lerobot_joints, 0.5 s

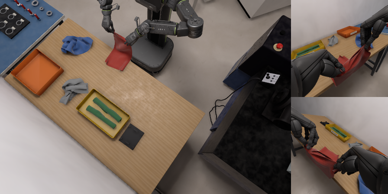R joints 110 50 -101 131 -109 60 -97, 446 -66 999, -6 28 -96, 98 20 0, 0, tips 18 39 105, 18 48 107, 3 38 103, -11 38 103, -23 40 92. L joints 117 52 -115 131 69 -40 87, 441 57 984, -11 -45 -89, -97 24 0, 0, tips 5 -40 102, 18 -37 104, 4 -52 105, -10 -48 102, -23 -42 92. Torso joints 650. Base. Camera 998 574 2095, -24 -16 -96, -55 84 0
{"right_j1.pos": 110.3, "right_j2.pos": 49.9, "right_j3.pos": -100.5, "right_j4.pos": 130.5, "right_j5.pos": -109.4, "right_j6.pos": 60.0, "right_j7.pos": -96.9, "right_grip.pos": 0, "right_thumb_x.pos": 17.6, "right_thumb_y.pos": 38.8, "right_thumb_z.pos": 104.5, "right_index_x.pos": 18.1, "right_index_y.pos": 48.1, "right_index_z.pos": 107.1, "right_middle_x.pos": 2.7, "right_middle_y.pos": 37.9, "right_middle_z.pos": 103.5, "right_ring_x.pos": -10.7, "right_ring_y.pos": 37.7, "right_ring_z.pos": 102.5, "right_little_x.pos": -23.2, "right_little_y.pos": 39.5, "right_little_z.pos": 91.7, "left_j1.pos": 117.4, "left_j2.pos": 52.2, "left_j3.pos": -115.4, "left_j4.pos": 131.1, "left_j5.pos": 69.0, "left_j6.pos": -40.1, "left_j7.pos": 87.0, "left_grip.pos": 0, "left_thumb_x.pos": 4.7, "left_thumb_y.pos": -39.9, "left_thumb_z.pos": 102.1, "left_index_x.pos": 17.8, "left_index_y.pos": -37.0, "left_index_z.pos": 103.7, "left_middle_x.pos": 4.1, "left_middle_y.pos": -52.0, "left_middle_z.pos": 104.6, "left_ring_x.pos": -10.5, "left_ring_y.pos": -48.0, "left_ring_z.pos": 101.8, "left_little_x.pos": -23.0, "left_little_y.pos": -42.0, "left_little_z.pos": 91.5, "t1.pos": 650.4, "forward.pos": 0.0, "left.pos": 0.0, "turn_left.pos": 0.0}

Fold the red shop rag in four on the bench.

{"right_j1.pos": 105.9, "right_j2.pos": 44.7, "right_j3.pos": -101.7, "right_j4.pos": 118.5, "right_j5.pos": -109.1, "right_j6.pos": 54.2, "right_j7.pos": -106.7, "right_grip.pos": 0, "right_thumb_x.pos": 18.8, "right_thumb_y.pos": 74.6, "right_thumb_z.pos": 79.8, "right_index_x.pos": 15.6, "right_index_y.pos": 20.0, "right_index_z.pos": 93.8, "right_middle_x.pos": 4.5, "right_middle_y.pos": 31.1, "right_middle_z.pos": 99.1, "right_ring_x.pos": -10.7, "right_ring_y.pos": 37.7, "right_ring_z.pos": 102.5, "right_little_x.pos": -23.3, "right_little_y.pos": 40.2, "right_little_z.pos": 91.6, "left_j1.pos": 115.5, "left_j2.pos": 50.3, "left_j3.pos": -117.6, "left_j4.pos": 125.1, "left_j5.pos": 66.5, "left_j6.pos": -39.2, "left_j7.pos": 87.4, "left_grip.pos": 0, "left_thumb_x.pos": 17.7, "left_thumb_y.pos": -72.3, "left_thumb_z.pos": 80.5, "left_index_x.pos": 15.2, "left_index_y.pos": -19.3, "left_index_z.pos": 93.0, "left_middle_x.pos": 3.5, "left_middle_y.pos": -42.4, "left_middle_z.pos": 99.9, "left_ring_x.pos": -10.3, "left_ring_y.pos": -43.5, "left_ring_z.pos": 100.1, "left_little_x.pos": -23.1, "left_little_y.pos": -42.5, "left_little_z.pos": 91.6, "t1.pos": 649.9, "forward.pos": 0.1, "left.pos": 0.1, "turn_left.pos": 0.0}
